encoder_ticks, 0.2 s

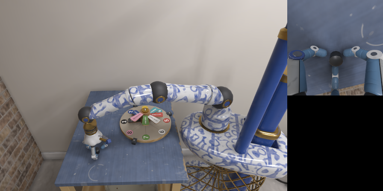R joints -34 68 -11 44 12 70 -29, 613 318 2, -1 0 -100, 58 81 -1, 45, tips 0 -31 133, 26 15 133, -26 15 133. Torso joints 523. Base. Camera 174 814 784, 27 -77 -58, -95 -32 -2
1663,2823,1919,2543,2181,2842,1716,45,0,-31,133,26,15,133,-26,15,133,523,0,0,2048

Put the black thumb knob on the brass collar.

1662,2822,1918,2547,2181,2838,1718,45,0,-30,132,27,15,133,-27,15,133,523,0,0,2048
